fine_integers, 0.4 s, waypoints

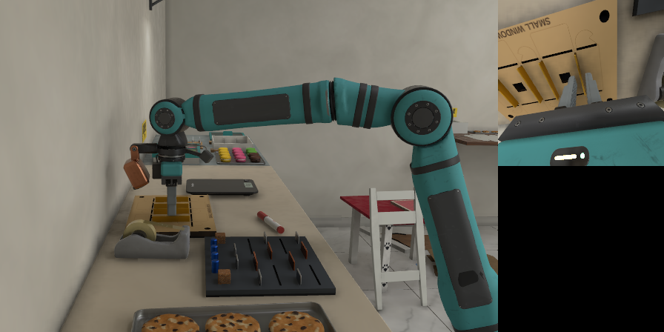R 650 -448 49, 0 0 -100, 30 95 0, 18. Base. Camera 999 682 404, -43 -88 -20, -90 43 3
65041,-44765,4917,-4761,-31050,-16,1790,0,0,0

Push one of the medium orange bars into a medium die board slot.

62856,-40192,8062,-673,-31427,-23,1790,-13,22,0
